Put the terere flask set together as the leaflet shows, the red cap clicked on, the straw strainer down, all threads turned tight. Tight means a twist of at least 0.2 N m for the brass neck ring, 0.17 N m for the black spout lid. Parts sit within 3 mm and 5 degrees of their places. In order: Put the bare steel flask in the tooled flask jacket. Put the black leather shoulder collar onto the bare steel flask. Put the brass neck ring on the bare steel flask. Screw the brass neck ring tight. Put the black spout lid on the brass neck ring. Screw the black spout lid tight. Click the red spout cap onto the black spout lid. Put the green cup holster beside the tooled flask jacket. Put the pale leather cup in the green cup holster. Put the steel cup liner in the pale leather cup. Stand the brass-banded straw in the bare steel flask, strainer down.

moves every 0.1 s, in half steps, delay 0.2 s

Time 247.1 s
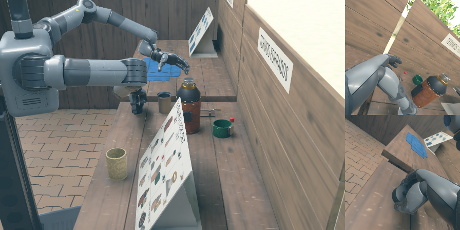C527 R452685618501600498519502598043t516517623i526576624m506576624r487540563e465599513 L497639638521537409402500478096t517521617i530386618m506385620r481386617e393576660

Rr500501497
R502482500e502482498
R502452498500498500500e504454496
R508422492500494500500r500501498e504428488 Le500498500
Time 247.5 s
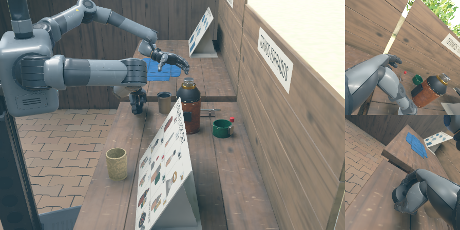C527 R453684618501600498519502598043t516516623i526576624m506576624r487541558e465598513 L497639638520537409402500478096t517521617i530386618m506385620r481386617e393576660

R518400486500486500500e502404478
R526388481500480500500e494388474
R532380477500478500500
R536378475500476500500
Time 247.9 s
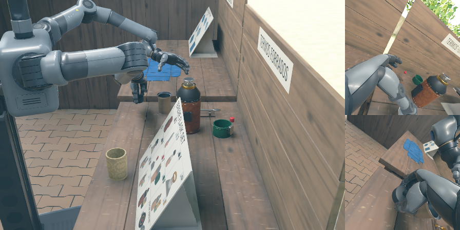C527 R456667616501600498512501599043t516516623i526576624m506576624r487542557e466585511 L497639638520537409402500478096t517521617i530386618m506385620r481386617e393576660

R534376477500476500500
R534376477500476500500
R536380475498476500500
R543390469498476502500 L510506474t500503499i500497498m500497497r500497498
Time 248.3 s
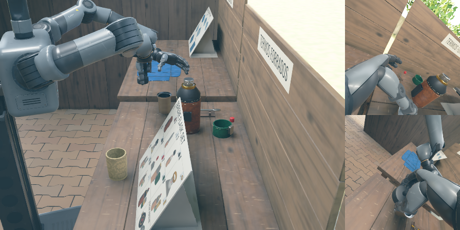C527 R463641611502600499495501600043t516516623i526576624m506576624r487542556e463565503 L497639638520537409402500478096t517521617i530386618m506385620r481386617e393576660

R553408461498476502500e503504472 L527518431
R567432451498476500500 L540526397502504500500m500497498r500497498
R585458442498476500500 L544528385506510502500i500499500
R597480434498476502500 L546528385510514502500
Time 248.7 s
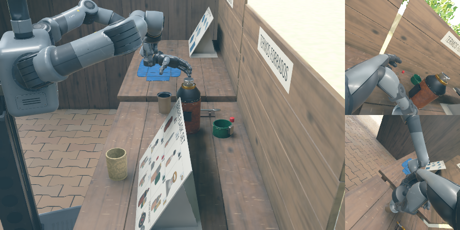C527 R473619604501600499478502597043t516516623i526576624m506576624r487542556e463564494 L501641628520537409402500479096t517524616i530384617m506383618r481383615e395577659

R605494430498476502500e508530492 L546528387514518500500e571506441
R607502428498478500500e508526504 L540528395514518500500e571502433
R605506428498478500500e508526516 L532528405512516500500
R593524436498476500500e507530528 L520530416510512500500
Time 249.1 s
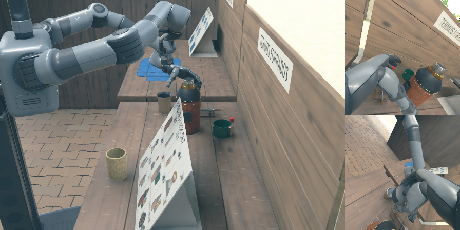C527 R494615590501600498461502592043t516516623i526576624m506576624r487542556e465570491 L510647604509544411400501491096t517524616i530383617m506382618r481382614e409579650

R575554449498476500500e507538534 L509532428
R551558467498482500500e505534530 L503534438502502500500
R522532486 L501534440
L499524452
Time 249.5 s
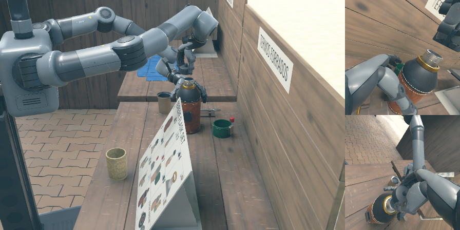C527 R511622577500600498446502584043t516516623i526576624m506576624r487542556e466577495 L514655586502549413400501498096t517524616i530383617m506382618r481382614e419582639

L496510476
hold
hold
hold
